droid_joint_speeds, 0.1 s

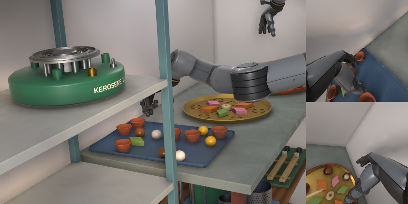R joints 68 79 -42 64 -117 82 -143, 657 -489 249, -1 1 -100, 77 -64 -2, 96, tips 17 -13 122, 29 106 123, 6 107 125, -18 107 121. L joints 54 70 -56 97 54 -61 54, 684 309 82, 0 0 -100, -99 -13 0, 66, tips 16 -5 124, 27 -88 125, 6 -88 125, -13 -40 66. Torso joints 606. Base. Camera -270 1459 568, 62 -73 -29, -77 -63 -7

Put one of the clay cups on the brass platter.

[0.01, 0.00, 0.00, -0.01, 0.00, 0.01, 0.00, 0.00, 0.000, 0.000, 0.000, 0.000, 0.000, 0.000, 0.000, 0.000, 0.000, 0.000, 0.000, 0.000, -0.11, 0.19, 0.09, -0.32, 0.17, 0.13, -0.17, 0.31, 0.000, 0.000, 0.000, 0.000, 0.000, 0.000, 0.000, 0.000, 0.000, 0.000, 0.000, 0.000, -0.004, 0.000, 0.000, 0.00]
